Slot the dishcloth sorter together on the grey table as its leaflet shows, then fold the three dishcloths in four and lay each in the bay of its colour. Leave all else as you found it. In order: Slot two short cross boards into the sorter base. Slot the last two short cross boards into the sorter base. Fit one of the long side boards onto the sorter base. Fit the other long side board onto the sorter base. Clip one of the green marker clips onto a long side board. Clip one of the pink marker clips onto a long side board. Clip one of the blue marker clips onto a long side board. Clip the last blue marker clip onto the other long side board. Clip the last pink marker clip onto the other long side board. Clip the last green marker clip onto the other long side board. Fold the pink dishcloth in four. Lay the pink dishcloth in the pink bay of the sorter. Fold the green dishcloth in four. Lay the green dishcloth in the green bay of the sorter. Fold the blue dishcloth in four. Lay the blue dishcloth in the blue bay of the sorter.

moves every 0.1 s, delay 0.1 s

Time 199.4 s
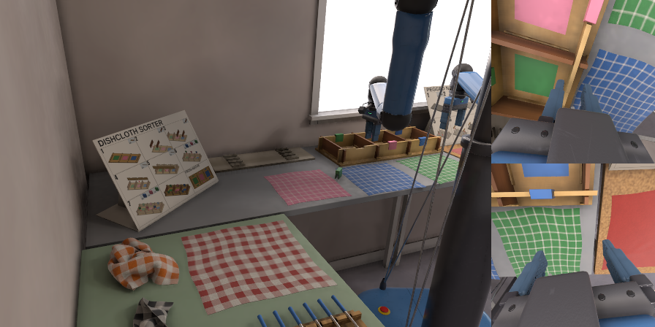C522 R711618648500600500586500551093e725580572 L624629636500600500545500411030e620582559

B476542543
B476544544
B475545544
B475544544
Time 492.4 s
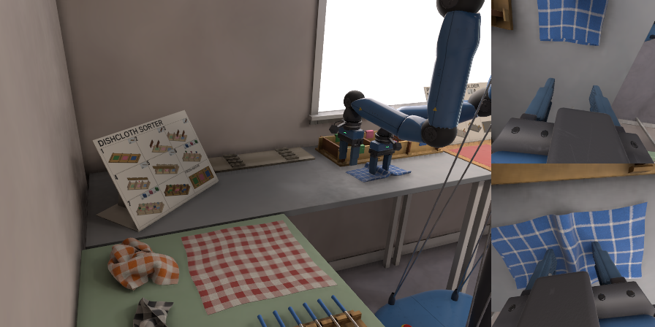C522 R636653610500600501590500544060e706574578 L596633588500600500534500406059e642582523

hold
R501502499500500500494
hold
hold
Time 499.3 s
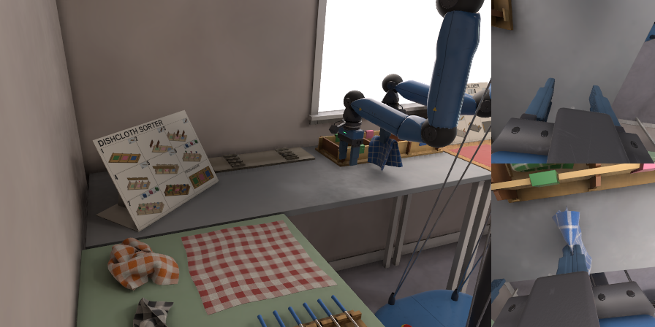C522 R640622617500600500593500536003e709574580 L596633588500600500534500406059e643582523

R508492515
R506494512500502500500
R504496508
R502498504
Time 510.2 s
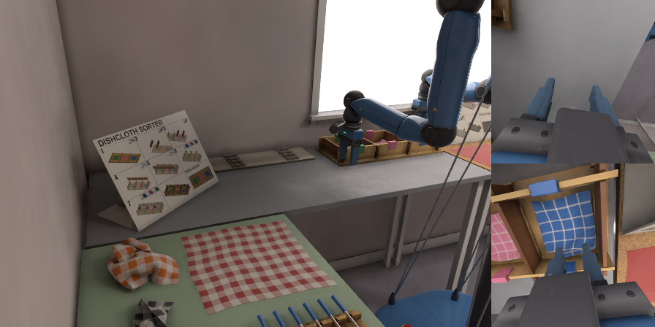C522 R703627682497600500594502533030e729570606 L596633588500600500534500406059e643582523

R499494494500500497500
R499496497500499498500
hold
hold
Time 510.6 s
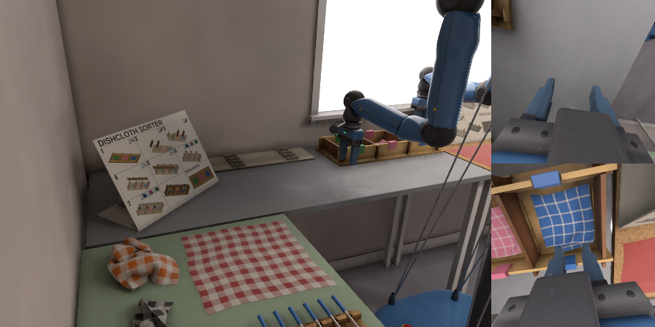C522 R703625681500600500594500534030e728570605 L596633588500600500534500406059e643582523

hold
R498501498
R495502497500500500493
R491504494
R487506491500501500486
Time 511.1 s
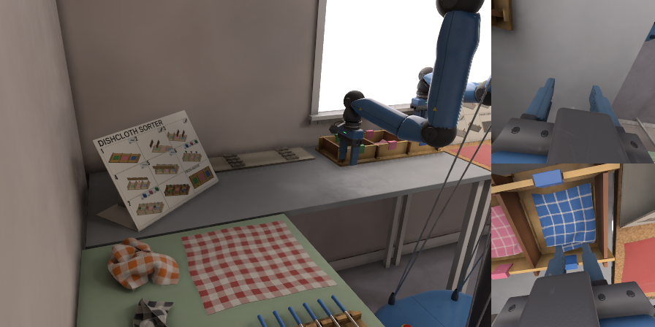C522 R701626680500600500594500534030e727570605 L596633588500600500534500406059e643582523

R483508489
R481510488500500500483
R480510487
R481510487
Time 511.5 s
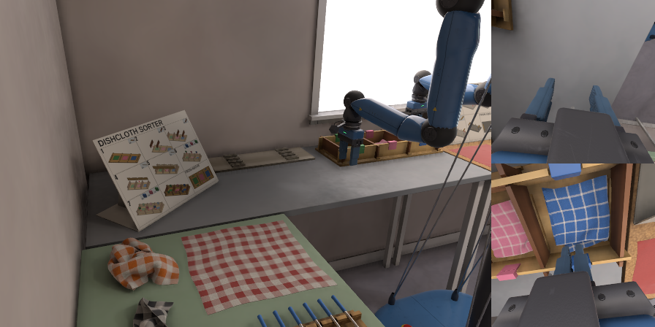C522 R693630675500600500594500533008e725571602 L596633588500600500534500406059e643582523

R485513490
R490517493
R495521496
R498523498500500501503
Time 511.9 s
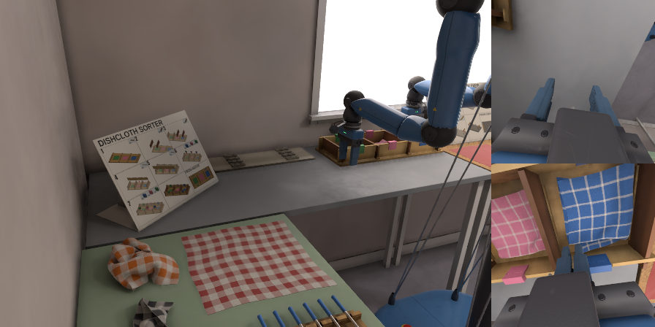C522 R688638672500600500594500533008e723572600 L596633588500600500534500406059e643582523

R499520499500500501503
R499516499500500500503
R499510499
R500506499500500500496
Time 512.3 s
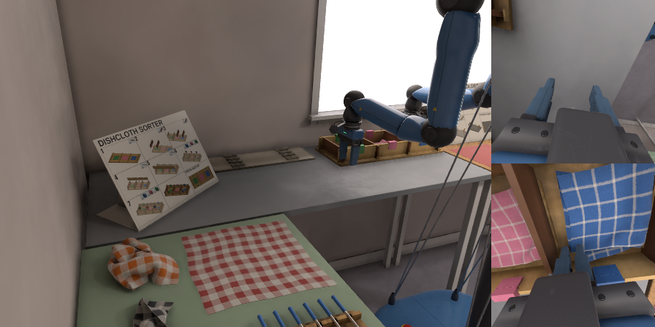C522 R687645671500600500594500533011e722571601 L596633588500600500534500406059e643582523

hold
hold
hold
R500500500
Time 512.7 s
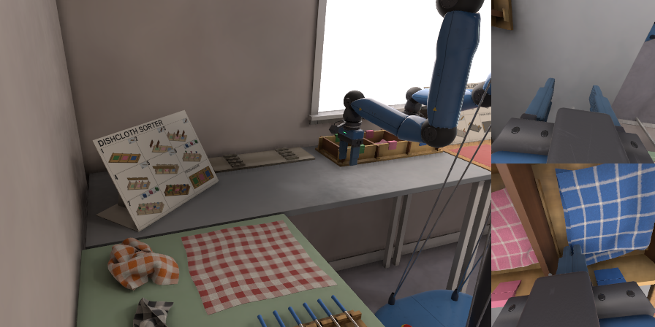C522 R687646671500600499594500533004e722571601 L596633588500600500534500406059e643582523

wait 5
R500500500
R500501500
R500502500
R500503500
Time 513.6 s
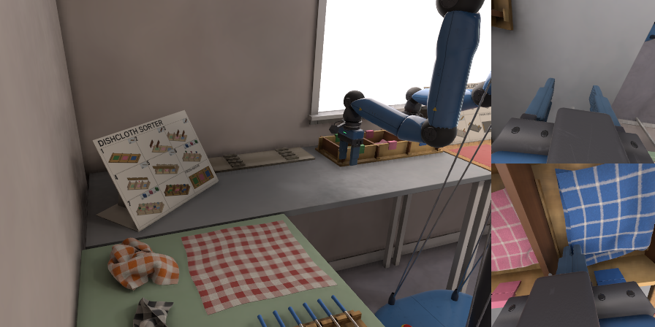C522 R687646671500600499594500533004e722571602 L596633588500600500534500406059e643582523

R500503499
R500503499
R500504499
R500503500501500500500
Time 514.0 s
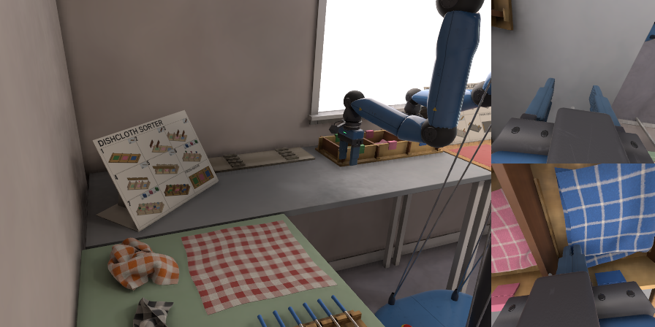C522 R687648671500600499594500533004e722571602 L596633588500600500534500406059e643582523

R500503500
R500504500
R501504500
R501503500
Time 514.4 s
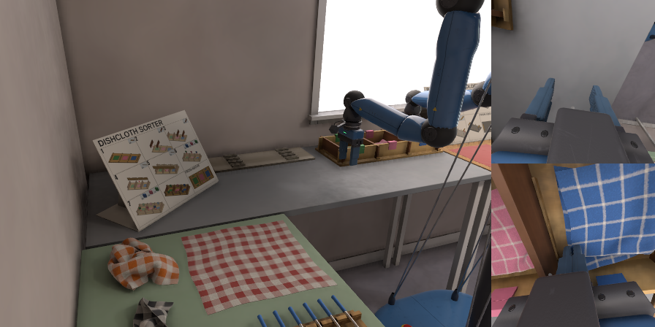C522 R687650671500600500594500533004e722571602 L596633588500600500534500406059e643582523

R500502500
R500503500
hold
R500500500
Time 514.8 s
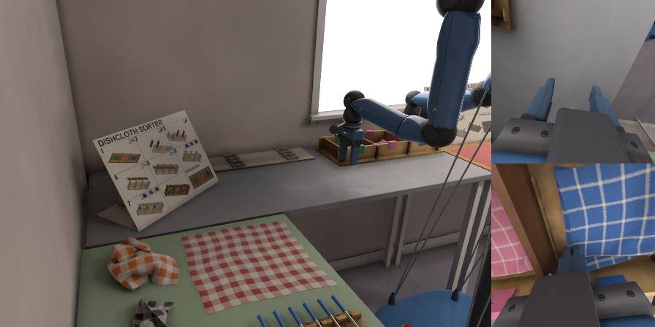C522 R687650671500600501594500533004e722570602 L596633588500600500534500406059e643582523

hold
hold
hold
hold
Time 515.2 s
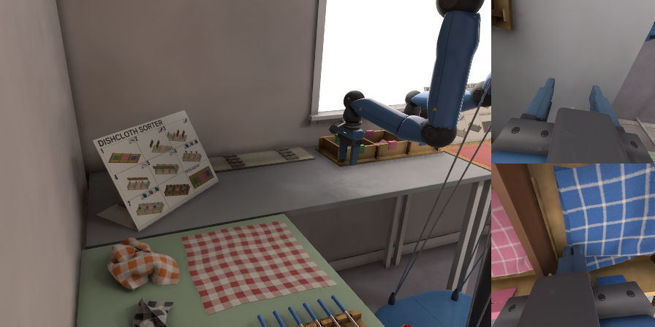C522 R687650671500600500594500533004e722571602 L596633588500600500534500406059e643582523

hold
hold
hold
R501500499
R501500498
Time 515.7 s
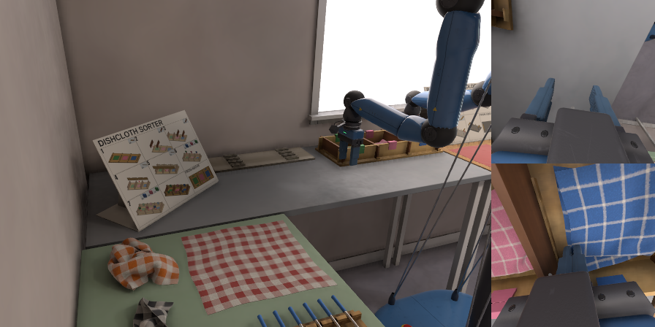C522 R687650671500600500594500533004e722571602 L596633588500600500534500406059e643582523

R501500497
R501500497
R502500496
R502500496
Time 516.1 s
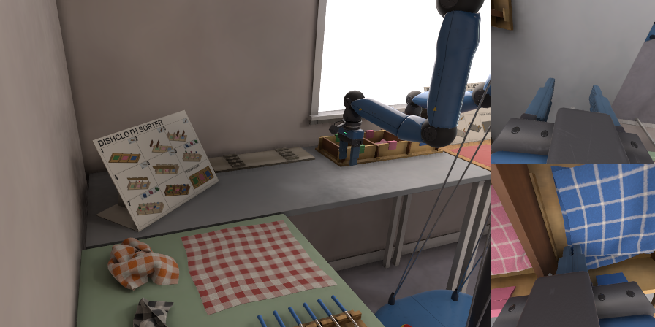C522 R688650670500600500594500533004e723572600 L596633588500600500534500406059e643582523

R502500497
R502501497
R502501496
R502500496
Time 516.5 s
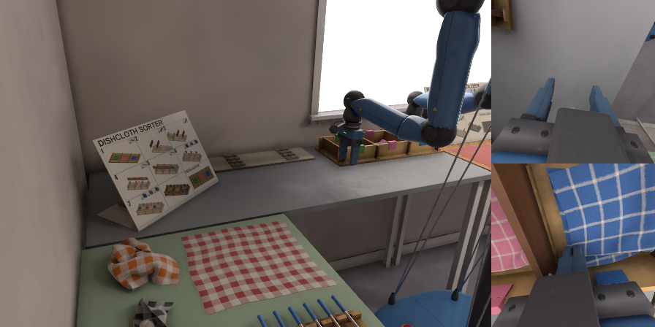C522 R689650668500600500594500533004e724573599 L596633588500600500534500406059e643582523

R501500496
R501501497
hold
R501500499
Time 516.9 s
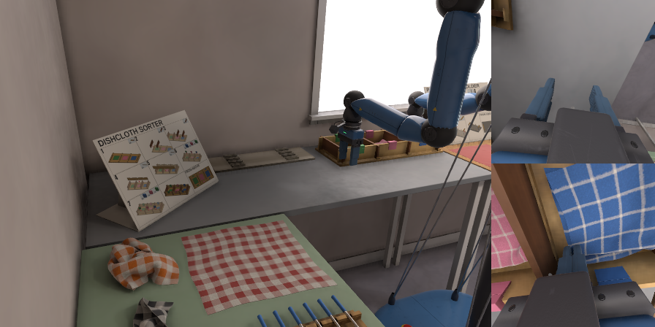C522 R689650667500600501594500533004e724573597 L596633588500600500534500406059e643582523

hold
hold
R500501499
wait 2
R500498500499500500504
R500494500499499500505
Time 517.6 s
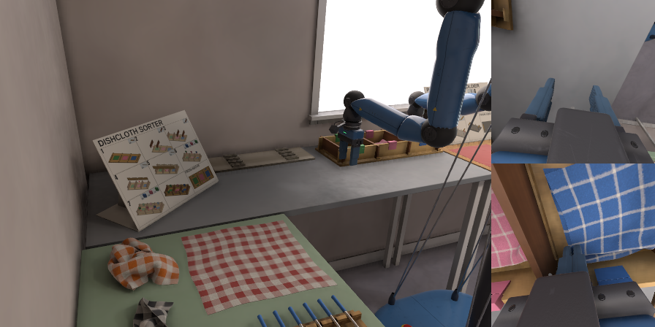C522 R689650667500600500594500533004e724573597 L596633588500600500534500406059e643582523

R500487501
R500481501500500500506
R501475501
R501473502
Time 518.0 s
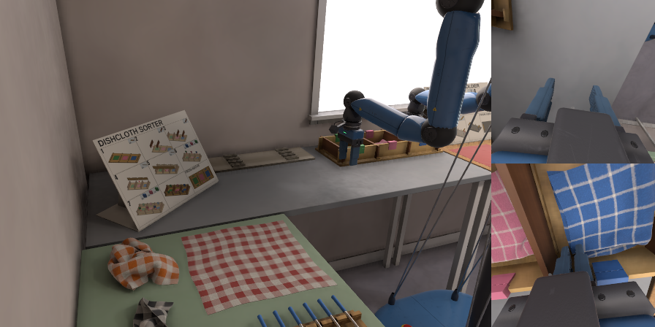C522 R689643667500600500594500534010e725574596 L596633588500600500534500406059e643582523

R501472502
R502472503499500500526
R505474505
R506475506500500500530
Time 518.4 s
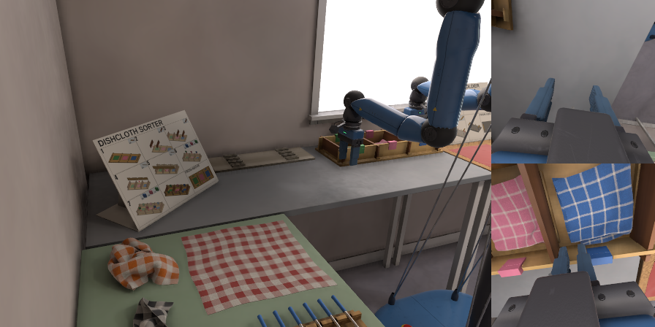C522 R690631668500600499594500534031e725574597 L596633588500600500534500406059e643582523

R507479506
R507484505500500500510
R504489503
R502494502
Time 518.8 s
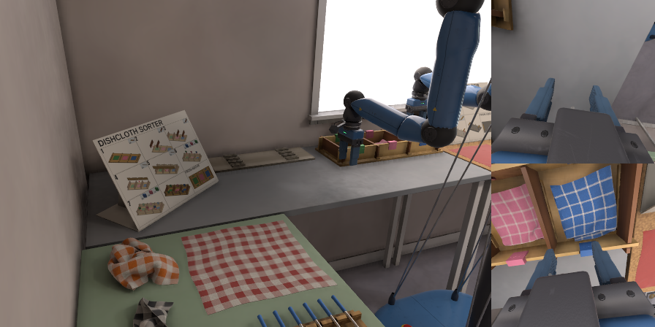C522 R693623671500600500594500534060e726573599 L596633588500600500534500406059e643582523

R501497501
hold
hold
hold
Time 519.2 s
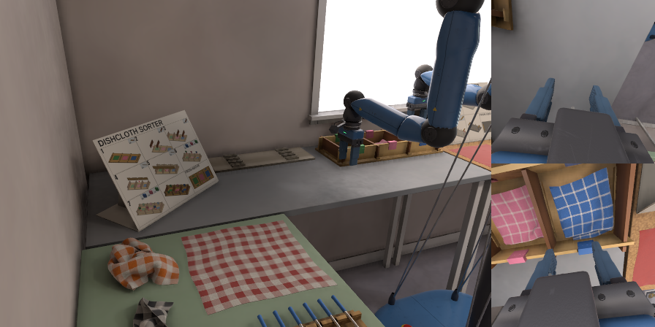C522 R693622671500600499594500534060e726573599 L596633588500600500534500406059e643582523

R502499497 L500500500500500500503
R503499492500500500506 L500500500500500500507
R506498485
R508497478500500500512 L500499500500500500513
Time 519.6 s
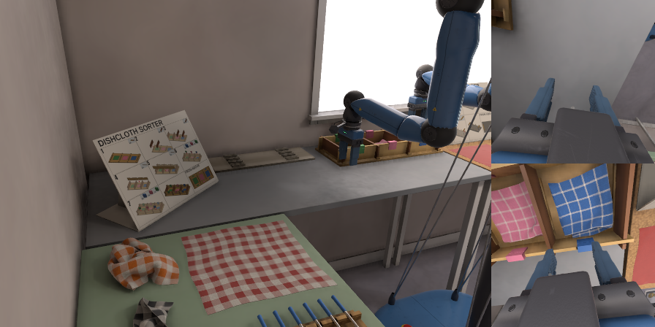C522 R695621668500600500594500534061e727575596 L596633588500600500534500406059e642582523

R510496472
R511496469500500500505 L500499499500500500506
R512496468
R512496468500500500506 L500500500500500500506
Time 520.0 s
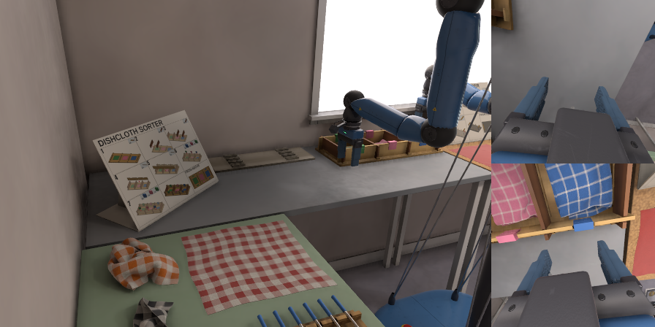C522 R699619654500600500594500534077e732579584 L596633588500600500534500406078e642582523

R512496468
R511496468499500499506 L500500500500500500505
R512497468
R512497469500500500504 L500500500500500500504
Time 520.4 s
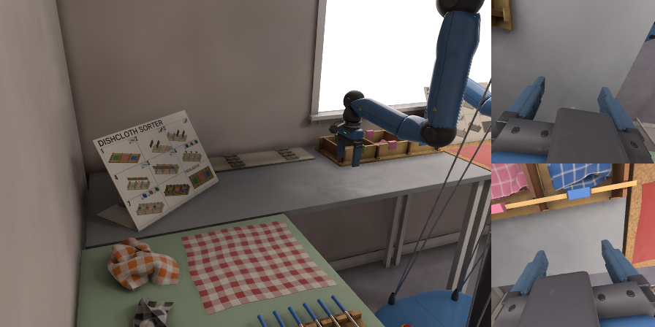C522 R705618639500600500594500534093e737582572 L596633588501600500534500406093e642582523

R510497473
R507497479
R505498487
R503499492
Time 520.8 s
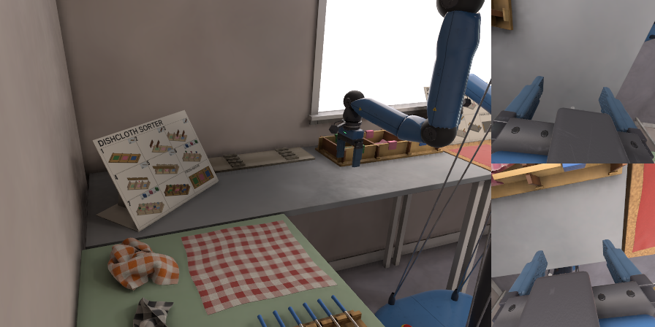C522 R708616631500600500594500534093e742582563 L596633588501600500534500406093e642582523

L500500500
hold
hold
hold
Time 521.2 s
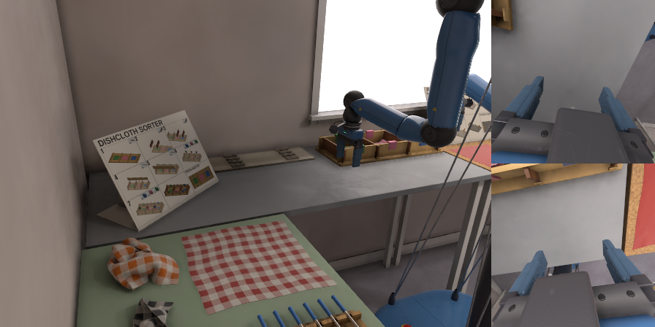C522 R708616630500600500594500534093e742582562 L596633588501600500534500406093e642582523

hold
hold
hold
hold
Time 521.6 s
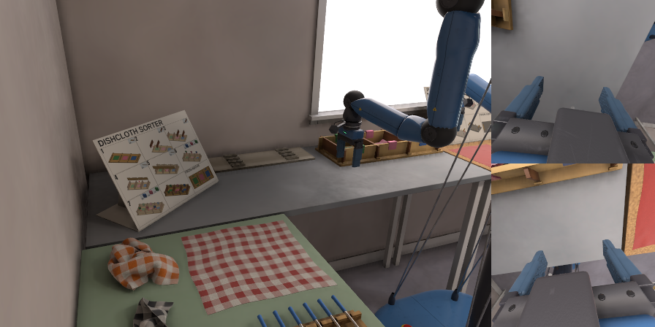C522 R708616630500600500594500534093e742582562 L596633588501600500534500406093e642582523

hold
hold
hold
hold
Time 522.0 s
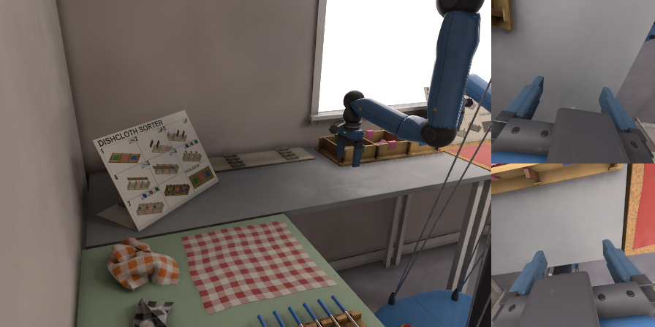C522 R708616630500600500594500534093e742582562 L596633588501600500534500406093e642582523

done
